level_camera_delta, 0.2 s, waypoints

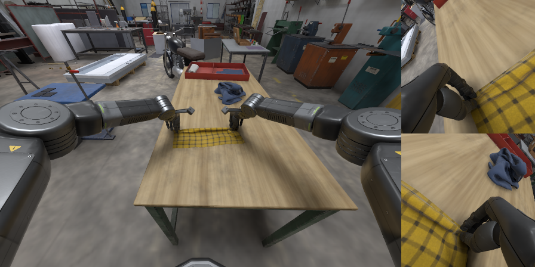R 172 453 556, 0 100 2, -12 -2 99, 0, tips 16 37 124, 22 51 126, 4 50 126, -13 47 122, -28 49 110. L -125 455 542, 0 100 1, 1 1 -100, 0, tips 16 -36 124, 22 -49 125, 7 -49 125, -13 -47 122, -28 -49 109. Base. Camera 1270, 0 67 74, 100 0 0

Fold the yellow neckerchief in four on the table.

R501505500500500500500t505542477i497476487m501487493l500500500 L499504500498500500500t505460477i496524486m498511493r500500500l500500500 B500500500
